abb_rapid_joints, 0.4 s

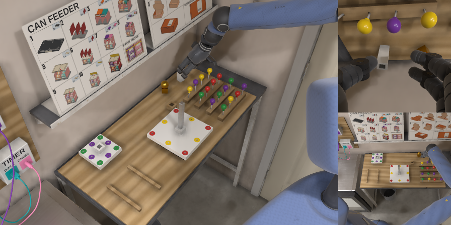R joints 115 31 -124 91 -48 5 39, 971 -157 136, 39 17 -90, -40 92 0, 52, tips 0 -40 177, 15 35 178, -15 35 178. Torso joints 680. Base. Camera -127 400 1091, 65 -27 -71, -38 -93 1
MoveAbsJ [114.6,31.0,-124.0,91.2,-48.1,4.8,38.8], vmax, fine, tool0;
g_MoveTo 52.4;
Set_thumb [0.0,-39.8,176.7];
Set_index [15.2,35.0,178.0];
Set_middle [-15.2,35.4,178.1];
Set_torso [680.4];
Set_base [0.0,0.0,0.0];

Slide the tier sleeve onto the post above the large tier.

MoveAbsJ [110.6,27.3,-124.2,80.4,-44.9,6.5,35.6], vmax, fine, tool0;
Set_thumb [0.0,-37.7,176.6];
Set_index [15.2,36.1,178.2];
Set_middle [-15.2,36.8,178.3];
